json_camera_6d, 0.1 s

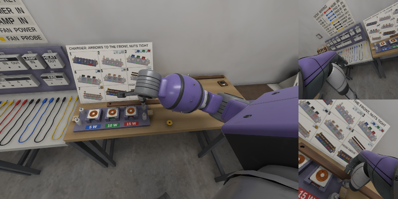R -28 9 532, 0 66 75, -9 -75 65, 16, tips 15 32 124, 24 63 125, 6 63 125, -10 43 56. L -389 182 5, 0 66 75, 53 64 -56, 96, tips 15 12 123, 21 -106 124, 4 -106 125, -13 -107 122. Base. Head -32 49. Camera 502, 0 -66 -75
{"right": {"position": [-0.028, 0.009, 0.532], "rotation": [-0.996, 0.070, -0.060, -0.092, -0.750, 0.654], "gripper": 0.016, "thumb": [0.015, 0.032, 0.124], "index": [0.024, 0.063, 0.125], "middle": [0.006, 0.063, 0.125], "ring": [-0.010, 0.043, 0.056]}, "left": {"position": [-0.389, 0.182, 0.005], "rotation": [0.850, -0.395, 0.348, 0.526, 0.639, -0.560], "gripper": 0.096, "thumb": [0.015, 0.012, 0.123], "index": [0.021, -0.106, 0.124], "middle": [0.004, -0.106, 0.125], "ring": [-0.013, -0.107, 0.122]}, "base": [0.000, 0.000, 0.000], "head": [-0.554, 0.850]}

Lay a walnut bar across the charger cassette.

{"right": {"position": [-0.079, 0.023, 0.519], "rotation": [-0.996, 0.070, -0.063, -0.094, -0.750, 0.655], "gripper": 0.002, "thumb": [0.017, 0.054, 0.116], "index": [0.022, 0.050, 0.121], "middle": [0.006, 0.052, 0.120], "ring": [-0.010, 0.043, 0.056]}, "left": {"position": [-0.389, 0.183, 0.006], "rotation": [0.850, -0.395, 0.347, 0.526, 0.640, -0.561], "gripper": 0.096, "thumb": [0.015, 0.012, 0.123], "index": [0.021, -0.106, 0.124], "middle": [0.004, -0.106, 0.125], "ring": [-0.013, -0.107, 0.122]}, "base": [0.000, 0.000, 0.000], "head": [-0.552, 0.848]}
